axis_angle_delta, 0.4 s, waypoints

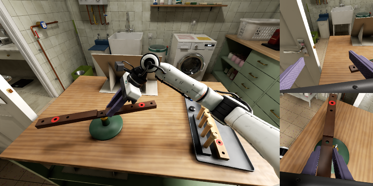R 495 0 148, 6 64 -77, 100 -8 1, 33. L 450 397 331, 89 -16 -42, -17 -98 0, 128. Base. Camera 152 -26 502, 74 -23 -63, -30 -95 0

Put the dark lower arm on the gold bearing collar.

right position: 2.4 0.0 -0.6; rotation: 0.93 -0.15 -0.33 0.2; gripper: 0.0
left position: 0.0 0.0 0.0; rotation: -0.03 -0.71 -0.70 0.2
base: 0.0 0.0 0.0
